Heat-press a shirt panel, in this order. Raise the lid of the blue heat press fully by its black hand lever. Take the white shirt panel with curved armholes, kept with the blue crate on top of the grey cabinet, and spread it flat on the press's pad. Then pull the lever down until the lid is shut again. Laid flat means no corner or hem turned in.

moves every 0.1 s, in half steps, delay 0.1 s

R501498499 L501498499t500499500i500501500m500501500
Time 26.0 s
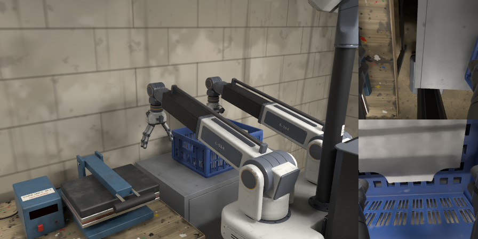C517 R545630639500600499419500442126t500425646i512574647m488574647e558574619 L475627590500600500581500558126t500575645i512426647m488426647e489572570

L500494486500504500500t500491500i500509500m500509500
L499488466500512500500t500488500i500512500m500512500
L497482442501522501500t500489500i500511500m500511500
L496478422501528501500t500491500i500511500m500511500
L493474408500532503500t500493500i500511500m500511500
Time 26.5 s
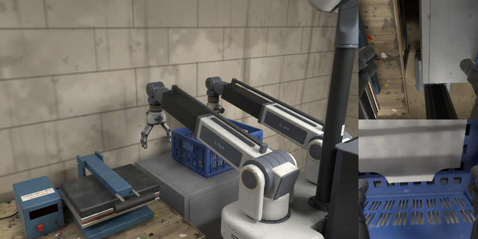C517 R545630639500600499419500442126t500425646i512574647m488574647e558574619 L474626584499600501586500551110t500564646i512437647m488437647e489571564

L492472403499536501500t500494500i500511500m500511500
L491474398499538501500t500494500i500511500m500511500
L491478396499538501500t500494500i500511500m500511500
L494480396500538503500t500493500i500511500m500511500
L494482396500538503500t500492500i500511500m500511500
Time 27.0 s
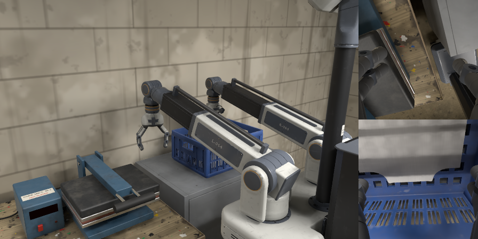C517 R545630639500600499419500442126t500425646i512574647m488574647e558574619 L472620556498600501598502518082t500553646i512455647m488455647e489567541

L492486397499538501500t500491500i500505500m500505500
L492490397499538501500t500491500i500505500m500505500
L492492397500538500500t500491500
L492494397500538500500t500501500i500501500m500501500
L492496397500540503500t500493499i500508499m500508499
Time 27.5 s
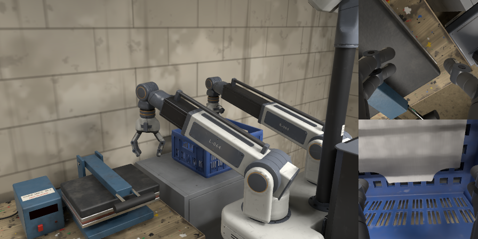C517 R545630639500600499419500442126t500425646i512574647m488574647e558574619 L469617530497600503599503484061t500541646i512463647m488463647e490566517

R501496499 L492498397500540503500t500496500i500501500m500501500
L492498397499538501500t500491499i500506499m500506499
L492500397499538501500t500499500i500497500m500497500
L492500397500538503500
L492500397500538503500t500502500
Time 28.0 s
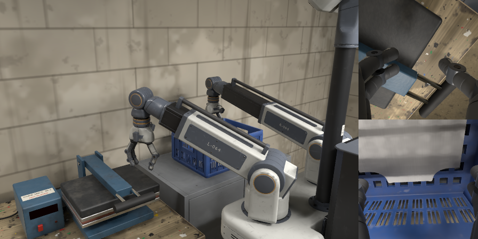C517 R545630639500600499419500442126t500425646i512574647m488574647e558574619 L467618503496600505587505451052t500536645i512467646m488467646e490567494

L492500397499538501500
L491500398497540503500
L493498408499536504500
L494498421500530503500
L496498439499522501500
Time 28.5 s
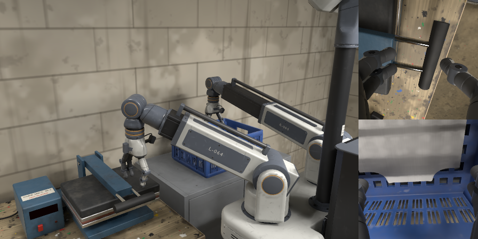C517 R545630639500600499419500442126t500425646i512574647m488574647e558574619 L464618478495600506566508426056t500537645i512464646m488464646e489568473

L497500456497516500500
L499498475499510499500
L502498489500504500500
L503498497
hold
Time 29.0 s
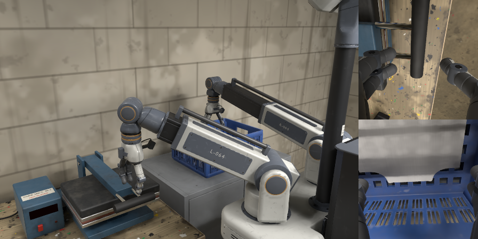C517 R545630639500600499419500442126t500425646i512574647m488574647e558574619 L464618470496600506558507419056t500537645i512464646m488464646e488568465

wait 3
L503496500
hold
hold
L501500499t500499500i500501500m500501500
L500514500497500497500t500495500i500505500m500505500
L501530501496500496500
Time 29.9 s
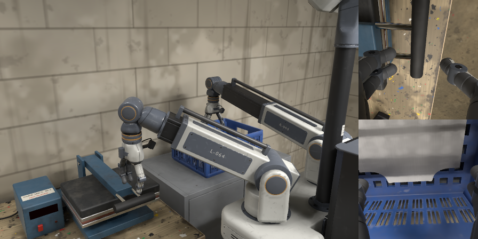C517 R545630639500600499419500442126t500425646i512574647m488574647e558574619 L464618470496600506558507419056t500537645i512464646m488464646e489568465

L502544504493500496500t500495500i500505500m500505500
L500552506493502496500t500495500i500505500m500505500
L499556504t500499500i500501500m500501500
L500556500497500497500t500491498i500507499m500507499
L501552499t500498500i500502500m500502500
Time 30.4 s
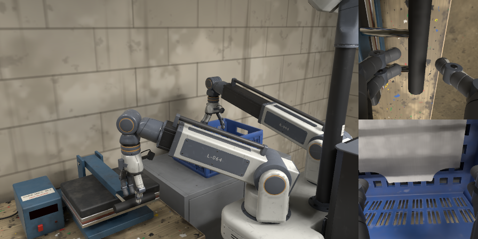C517 R545630639500600499419500442126t500425646i512574647m488574647e558574619 L463630471500600501558501418043t500531646i512471647m488471647e487577468

L501546499t500492498i500506499m500506499
L501538499t500502501i500500501m500500501
L500528497
L499514499t500503501m500498501
Li500499500
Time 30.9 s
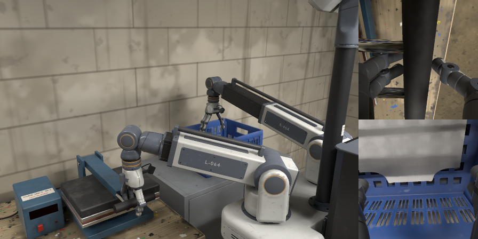C517 R545630639500600499419500442126t500425646i512574647m488574647e558574619 L464641471500600500558500418034t500526645i512474646m488474646e487586468

hold
hold
Lt500495500i500506500m500505500
Li500505500
Lt500495500i500505500m500505500
Lt500495500i500506500m500506500
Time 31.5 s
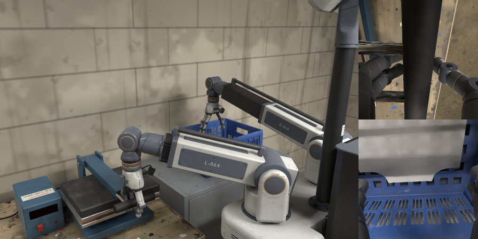C517 R545630639500600499419500442126t500425646i512574647m488574647e558574619 L463642471500600500558500418030t500524645i512477647m488476647e488587469

Lt500495500m500506500
Lt500495500i500505500m500506500
Lt500495500i500506500m500506500
Lt500495500i500506500m500507499
Lt500495500i500506500m500507499
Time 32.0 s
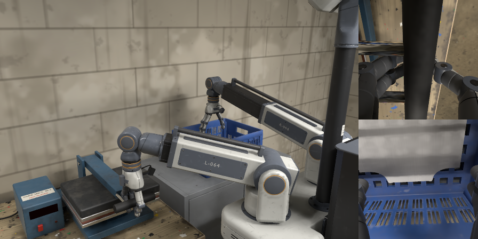C517 R545630639500600499419500442126t500425646i512574647m488574647e558574619 L463642472500600500557500418017t500517645i512484647m488481647e487587469

Lt500495500i500506500m500507499
Lt500495500i500506500m500506500
Lt500495500i500506500m500505500
Lt500495500i500506500m500506500
Lt500495500m500506499
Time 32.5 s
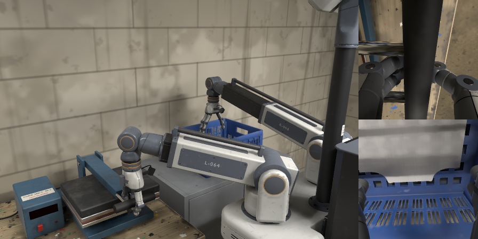C517 R545630639500600499419500442126t500425646i512574647m488574647e558574619 L463642472500600500558500418002t500510645i512493647m488488647e487587469

L500490497501498501500m500507499
L501480499504498504500t500499500i500502499m500502499
L500466500509498505500t500489494i500510495m500509496
L499448501510500507500t500477486i500518490m500517491
L496430504513500509500t500468478i500524485m500522487
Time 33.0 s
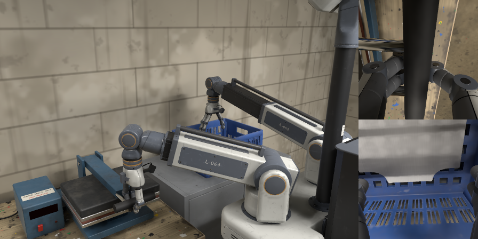C517 R545629639500600499419500442126t500425646i512574647m488574647e558574619 L464639471498600503558504419000t500508646i512497646m488495645e489585467

L493410510519500515500t500470479i500523486m500519489
L488398516523500516500t500472481m500518490
L484394520525500518500t500474483i500521488
L480392528523500516500m500515492
L477392531523500516500i500519489
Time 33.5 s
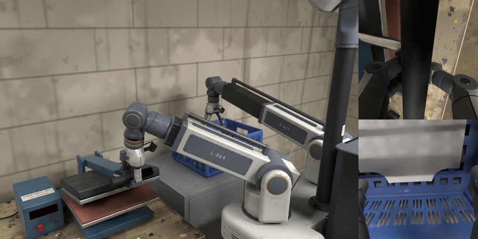C517 R545629639500600499419500442126t500425646i512574647m488574647e558574619 L462620474487597519556523421000t500504643i512500644m488500643e492571462

L474394533520500513500
L473396538516500512500
L469398542515500511500
L466400545515500511500i500519489
L465404549515500511500
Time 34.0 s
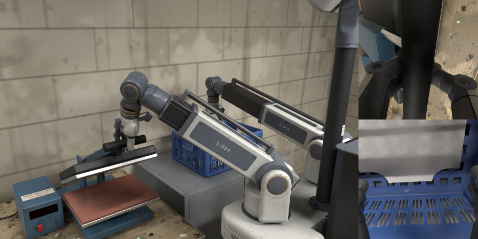C517 R545629639500600499419500442126t500425646i512574647m488574647e558574619 L454592484475590535552543426000t500503643i512501644m488500643e491553462

L462408552515500511500
L461412557515500511500
L458414559515500511500
L460420558515500511500t500475483
L461430557513500509500
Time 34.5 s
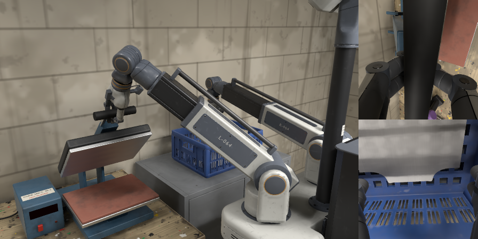C517 R545629639500600499419500442126t500425646i512574647m488574647e558574619 L445573497468584544549555432000t500503643i512502644m488500643e484538468

L466442548512500508500
L472454539509500505500t500477486i500517490m500513493
L480466530507500504500t500483490i500512493m500509495
L487478520504500504500t500485491i500511494m500507496
L492488512t500490495i500507497m500504499
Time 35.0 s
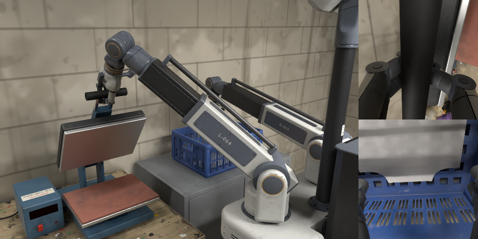C517 R545630639500600499419500442126t500425646i512574647m488574647e558574619 L437560509463577552545563437000t500502643i512502644m488500643e478529474

L499492504501500501500m500504498
Lt500487493i500510495m500507497
Lt500483490i500512493m500510495
Lt500480488i500515491m500512494
L500496500t500477485i500518489m500515492
L499492504t500475482i500519488m500516490
